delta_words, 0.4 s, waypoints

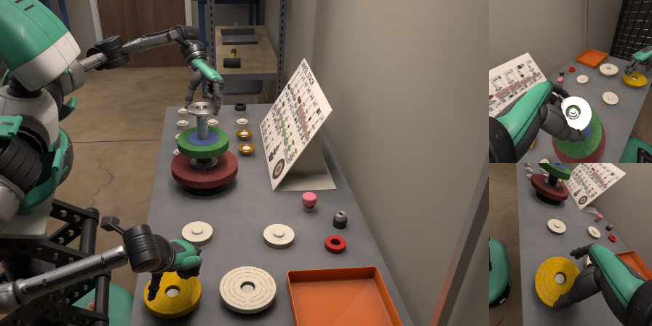R -152 716 683, -14 98 11, 58 0 82, 96, tips 15 -12 123, 23 105 125, 6 106 125, -10 40 66, -21 39 60. L -116 543 1153, -20 88 -43, -91 0 42, 52, tips 15 -1 125, 15 -89 126, 7 -45 62, -10 -43 56, -22 -41 51. Base. Camera 1574, 0 53 85, 100 0 0

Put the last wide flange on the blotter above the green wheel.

R up 1 away 1 tipaway 0t501500500i500500500m500500500r500499501l500500500 L left 1 down 19 away 1 close 16t501477500i501522499m500501501r500500500l500500500 B500500500
